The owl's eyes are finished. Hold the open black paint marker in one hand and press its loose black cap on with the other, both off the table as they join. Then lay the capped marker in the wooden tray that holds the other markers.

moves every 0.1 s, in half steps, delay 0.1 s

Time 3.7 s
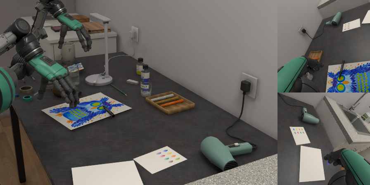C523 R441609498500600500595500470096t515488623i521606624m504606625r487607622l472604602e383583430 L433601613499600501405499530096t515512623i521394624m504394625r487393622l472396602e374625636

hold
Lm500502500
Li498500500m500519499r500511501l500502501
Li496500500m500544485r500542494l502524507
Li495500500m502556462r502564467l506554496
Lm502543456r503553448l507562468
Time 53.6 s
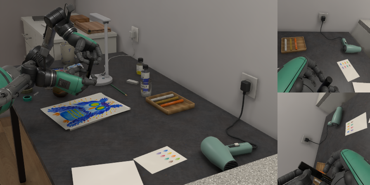C523 R457610560554498584577541451013t515527607i518565609m506544566r490542559l478541553e400600451 L459603557519571432414479453003t517467607i519443609m507455563r490458556l478458551e392620631

Rt500493501i498510501m500500505l500500502
Rr500500502
Rm500500502
Rr500500502l500500502
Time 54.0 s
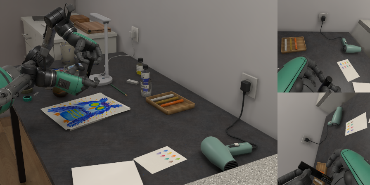C523 R457610560554498584577541451032t515514608i515579609m506543573r490541562l478540557e400600451 L459603557519571432414479453003t518467607i519443609m507455563r490458556l478458551e392620631

R498500498r500500502 L500500502
R490500488 L505500507504504499500
R483500474r500500502l501500501 L513500517509510498500
R476498458 L525504526515518495500
R475500445r500499501 L537510535522524495500
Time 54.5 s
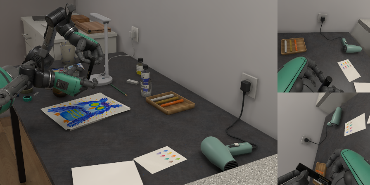C523 R456610557554498584577541451032t515514608i515580609m506543574r490541565l478540558e399600449 L460603558518573434413480455003t518467607i519443609m507455563r490458556l478458551e392620631

R477500436l500499501 L553524540528530492500
R482498433 L562534542533534491500
R486498431e476498431 L568542544535536489500
R489498436 L570542544535536489500
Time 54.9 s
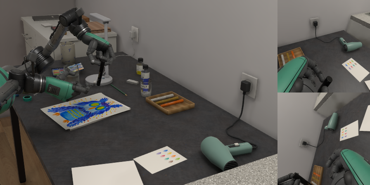C523 R451610545554498584577541451032t515514608i515580609m506543574r490540566l479539560e397601436 L469608566509583445405491471003t518467607i519443609m507455563r490458556l478458551e393620631

R491498449 L568542544535536489500
R494498464 L569542542535538489500
R496500481 L568542544535538489500
L568544544535538489500
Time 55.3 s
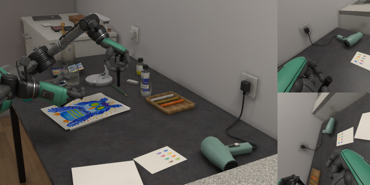C523 R449610534554498584577541451032t515514608i515580609m506543574r490540566l478539560e392601425 L485618577502595468400503500003t518467607i519443609m507455563r490458556l478458551e397618628

L568544544535536489500
L567544541535536489500
L567544541535538489500
L567544541535538489500
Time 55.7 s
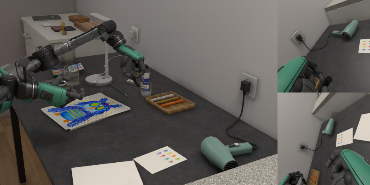C523 R449610534554498584577541451032t515514608i515580609m506543574r490540566l478539560e392601425 L499628587503599490404506527003t518467607i519443609m507455563r490458556l478458551e403615625

L567544541535538489500e539496474
L567546541535538489500
L567550541535538489500
L564548543535538489500
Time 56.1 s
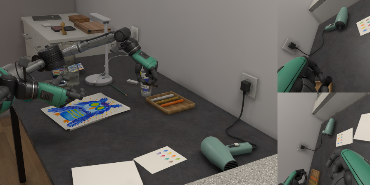C523 R449610534554498584577541451032t515514608i515580609m506543574r490540566l478539560e392601425 L511636596509599510413502550003t518467607i519443609m507455563r490458556l478458551e409614620

L562552542535536489500
L561558540533536489500
L553562536529532490500
L543560530524528491500
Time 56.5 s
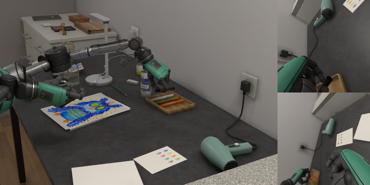C523 R449610534554498584577541451032t515514608i515580609m506543574r490540566l478539560e392601425 L524646605520594529429494570003t518467607i519443609m507455563r490458556l478458551e418614612

L530546521518520494500
L520530513513514495500
L509514506
hold
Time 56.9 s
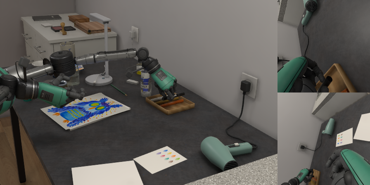C523 R449610534554498584577541451032t515514608i515580609m506543574r490540566l478539560e392601425 L531657610530588538441486579003t518467607i519443609m507455563r490458556l478458551e423617607

L500500502500500500500
hold
L498498500
hold
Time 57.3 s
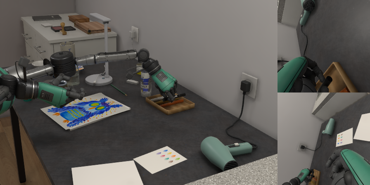C523 R449610534554498584577541451032t515514608i515580609m506543574r490540566l478539560e392601425 L532657611530587538441486579003t518467607i519443609m507455563r490458556l478458551e423617607

L500502500500502498500t501487492i503513491r500499499
L506508501503506497500t500489494i502511493
L508514500503508497500t500490495i502510494
L508520500503508497500t500492495i502509495
